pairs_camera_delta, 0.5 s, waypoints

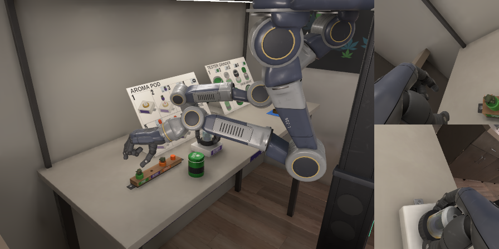R 85 63 1148, 1 92 39, 99 -7 14, 52, tips 15 13 125, 21 79 126, 4 80 126, -12 73 121, -27 76 109. L -161 108 832, -40 85 34, 91 42 1, 25, tips 15 -19 124, 15 -75 126, 6 -44 74, -10 -40 66, -21 -39 60. Base. Camera 550, -1 -92 -39

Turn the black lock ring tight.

R: position x=+0 y=+0 z=+0 rotation rx=+0.0 ry=-0.2 rz=+0.0 grip=+10 thumb thumb_x=+0 thumb_y=-5 thumb_z=+0 index index_x=+0 index_y=+6 index_z=+0 middle middle_x=+0 middle_y=+6 middle_z=+0 ring ring_x=+0 ring_y=+6 ring_z=+0 little little_x=+0 little_y=+6 little_z=+0 | L: position x=+0 y=+0 z=+0 grip=-1 thumb thumb_x=+0 thumb_y=+0 thumb_z=+0 index index_x=+0 index_y=+0 index_z=+0 middle middle_x=-1 middle_y=+0 middle_z=-1 ring ring_x=+0 ring_y=+0 ring_z=-1 little little_x=+0 little_y=+0 little_z=+0 | base forward=+0 left=+0 turn_left=+0.0
